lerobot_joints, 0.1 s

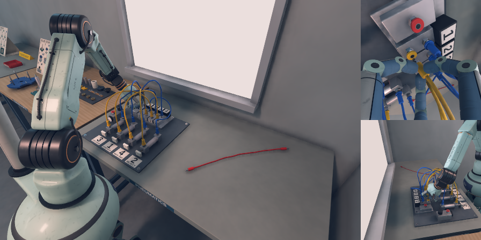R joints -34 38 98 131 -49 -58, 504 196 93, 33 -41 -85, 54 -66 52, 11, tips 0 -14 132, 12 6 132, -12 6 131. Torso joints 303. Base. Camera -125 -522 693, 65 46 -60, 57 -82 -1
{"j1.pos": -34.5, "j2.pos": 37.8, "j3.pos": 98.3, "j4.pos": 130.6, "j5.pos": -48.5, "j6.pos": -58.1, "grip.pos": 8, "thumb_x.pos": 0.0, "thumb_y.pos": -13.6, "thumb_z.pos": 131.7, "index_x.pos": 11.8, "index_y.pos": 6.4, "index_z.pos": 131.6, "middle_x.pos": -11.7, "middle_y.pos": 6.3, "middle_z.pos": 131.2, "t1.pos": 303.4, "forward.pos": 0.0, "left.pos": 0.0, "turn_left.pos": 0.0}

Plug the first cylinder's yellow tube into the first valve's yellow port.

{"j1.pos": -34.4, "j2.pos": 37.8, "j3.pos": 98.3, "j4.pos": 130.5, "j5.pos": -48.5, "j6.pos": -58.1, "grip.pos": 0, "thumb_x.pos": 0.0, "thumb_y.pos": -7.6, "thumb_z.pos": 127.7, "index_x.pos": 0.8, "index_y.pos": 0.3, "index_z.pos": 124.6, "middle_x.pos": -0.7, "middle_y.pos": 0.3, "middle_z.pos": 125.2, "t1.pos": 303.5, "forward.pos": 0.0, "left.pos": 0.0, "turn_left.pos": 0.0}
